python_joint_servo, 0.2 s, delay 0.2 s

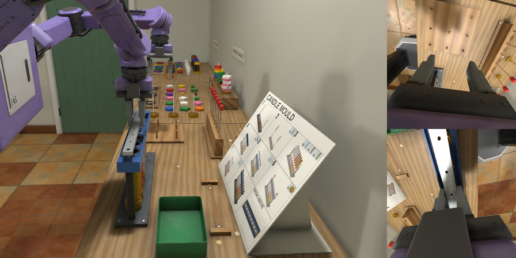R joints 134 4 55 103 115 69 -31, 403 35 204, 0 0 -100, -99 11 0, 22. L joints 132 68 53 94 -39 -111 -39, 500 410 256, 0 0 -100, 99 -11 0, 66. Torso joints 763. Base. Camera 408 -809 498, 17 92 -35, 98 -18 2
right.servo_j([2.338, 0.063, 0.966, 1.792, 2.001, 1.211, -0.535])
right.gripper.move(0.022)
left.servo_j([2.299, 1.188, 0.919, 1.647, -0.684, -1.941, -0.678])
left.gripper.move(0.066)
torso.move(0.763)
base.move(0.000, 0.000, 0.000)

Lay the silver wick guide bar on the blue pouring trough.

right.servo_j([2.321, 0.054, 0.957, 1.797, 1.991, 1.186, -0.515])
right.gripper.move(0.010)
left.servo_j([2.299, 1.188, 0.919, 1.647, -0.684, -1.941, -0.677])
